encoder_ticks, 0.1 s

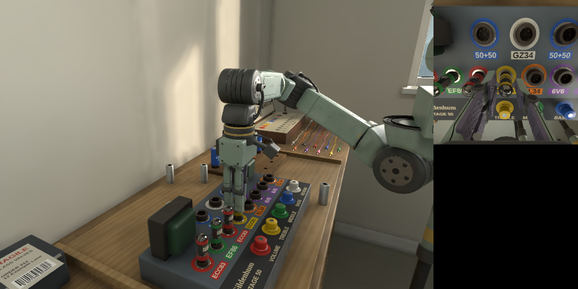R joints 27 112 -73 115 -63 95 -88, 553 237 123, 0 0 -100, 0 -100 0, 29. Torso joints 608. Base. Camera 339 727 432, 45 -83 -32, -88 -47 -1
2358,3323,1217,3354,1333,3131,1049,29,608,0,0,2048

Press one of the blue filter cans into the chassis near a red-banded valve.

2357,3332,1231,3341,1345,3144,1045,29,608,0,0,2048
